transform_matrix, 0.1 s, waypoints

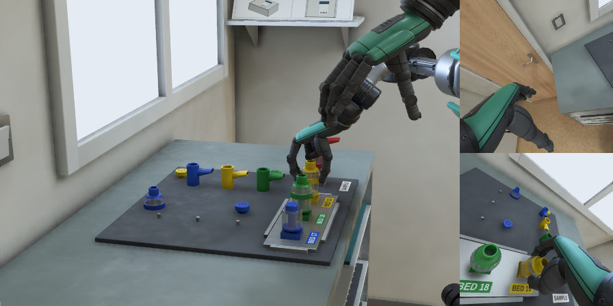R 399 -268 76, 0 0 -100, 76 -64 0, 39, tips 12 20 124, 24 72 125, 6 74 125, -10 41 56, -22 42 51. L 422 266 336, -1 0 -100, -100 -3 1, 96, tips 15 12 123, 21 -106 124, 4 -106 125, -13 -107 122, -28 -104 102. Base. Camera 678 1174 553, -7 -96 -28, -100 8 -2
right matrix: 0.645 0.764 0.003 0.399 0.764 -0.645 -0.002 -0.268 0.000 0.003 -1.000 0.076; gripper: 0.039; thumb: 0.012 0.020 0.124; index: 0.024 0.072 0.125; middle: 0.006 0.074 0.125; ring: -0.010 0.041 0.056; little: -0.022 0.042 0.051
left matrix: 0.030 -0.999 -0.009 0.422 -1.000 -0.030 0.000 0.266 0.000 0.009 -1.000 0.336; gripper: 0.096; thumb: 0.015 0.012 0.123; index: 0.021 -0.106 0.124; middle: 0.004 -0.106 0.125; ring: -0.013 -0.107 0.122; little: -0.028 -0.104 0.102
base: 0.000 0.000 0.000

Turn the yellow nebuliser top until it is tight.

right matrix: 0.782 0.623 -0.001 0.399 0.623 -0.782 -0.002 -0.268 -0.002 0.000 -1.000 0.075; gripper: 0.024; thumb: 0.017 0.040 0.119; index: 0.023 0.062 0.123; middle: 0.005 0.063 0.122; ring: -0.010 0.043 0.056
left matrix: 0.030 -0.999 -0.010 0.422 -1.000 -0.030 0.000 0.265 0.000 0.010 -1.000 0.336
